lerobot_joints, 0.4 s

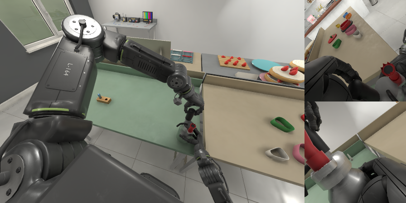R joints -10 27 -34 120 -16 -17 115, 420 -17 881, 33 92 -20, 94 -34 1, 66, tips 13 0 104, 18 78 105, 4 79 106, -10 79 102, -21 76 91. L joints 116 31 -120 113 102 -30 5, 450 -4 1012, 0 0 -100, -33 94 0, 27, tips 13 -18 104, 20 -57 105, 5 -58 105, -8 -34 55, -18 -33 50. Torso joints 727. Base. Head 27 48. Camera 121 34 1395, 60 30 -75, 45 -89 0
{"right_j1.pos": -10.2, "right_j2.pos": 26.9, "right_j3.pos": -34.1, "right_j4.pos": 119.5, "right_j5.pos": -16.2, "right_j6.pos": -16.5, "right_j7.pos": 114.8, "right_grip.pos": 82, "right_thumb_x.pos": 13.5, "right_thumb_y.pos": 0.1, "right_thumb_z.pos": 104.4, "right_index_x.pos": 18.3, "right_index_y.pos": 78.3, "right_index_z.pos": 105.3, "right_middle_x.pos": 4.1, "right_middle_y.pos": 78.8, "right_middle_z.pos": 105.6, "right_ring_x.pos": -9.6, "right_ring_y.pos": 79.2, "right_ring_z.pos": 102.3, "right_little_x.pos": -21.3, "right_little_y.pos": 76.2, "right_little_z.pos": 91.1, "left_j1.pos": 115.7, "left_j2.pos": 30.7, "left_j3.pos": -120.0, "left_j4.pos": 113.2, "left_j5.pos": 101.9, "left_j6.pos": -30.3, "left_j7.pos": 5.0, "left_grip.pos": 33, "left_thumb_x.pos": 12.8, "left_thumb_y.pos": -18.4, "left_thumb_z.pos": 103.9, "left_index_x.pos": 20.5, "left_index_y.pos": -57.4, "left_index_z.pos": 105.4, "left_middle_x.pos": 5.3, "left_middle_y.pos": -58.0, "left_middle_z.pos": 105.2, "left_ring_x.pos": -8.4, "left_ring_y.pos": -33.5, "left_ring_z.pos": 55.2, "left_little_x.pos": -17.8, "left_little_y.pos": -32.6, "left_little_z.pos": 49.8, "t1.pos": 727.1, "forward.pos": 0.0, "left.pos": 0.0, "turn_left.pos": 0.0, "pan.pos": 26.6, "tilt.pos": 48.2}

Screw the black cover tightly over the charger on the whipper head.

{"right_j1.pos": -10.2, "right_j2.pos": 26.8, "right_j3.pos": -34.1, "right_j4.pos": 119.1, "right_j5.pos": -16.0, "right_j6.pos": -16.5, "right_j7.pos": 114.9, "right_grip.pos": 64, "right_thumb_x.pos": 11.3, "right_thumb_y.pos": 50.0, "right_thumb_z.pos": 91.4, "right_index_x.pos": 16.9, "right_index_y.pos": 47.3, "right_index_z.pos": 102.3, "right_middle_x.pos": 3.9, "right_middle_y.pos": 64.0, "right_middle_z.pos": 104.4, "right_ring_x.pos": -9.5, "right_ring_y.pos": 72.1, "right_ring_z.pos": 102.6, "right_little_x.pos": -21.9, "right_little_y.pos": 74.9, "right_little_z.pos": 92.1, "left_j1.pos": 114.4, "left_j2.pos": 31.0, "left_j3.pos": -118.6, "left_j4.pos": 112.2, "left_j5.pos": 104.1, "left_j6.pos": -31.5, "left_j7.pos": 0.8, "left_grip.pos": 7, "left_thumb_x.pos": 18.7, "left_thumb_y.pos": -62.4, "left_thumb_z.pos": 81.7, "left_index_x.pos": 17.2, "left_index_y.pos": -32.9, "left_index_z.pos": 95.0, "left_middle_x.pos": 4.2, "left_middle_y.pos": -35.5, "left_middle_z.pos": 93.3, "left_ring_x.pos": -8.4, "left_ring_y.pos": -33.8, "left_ring_z.pos": 51.1, "left_little_x.pos": -16.9, "left_little_y.pos": -33.7, "left_little_z.pos": 46.4, "t1.pos": 726.8, "forward.pos": 0.0, "left.pos": 0.0, "turn_left.pos": 0.0, "pan.pos": 26.5, "tilt.pos": 48.2}
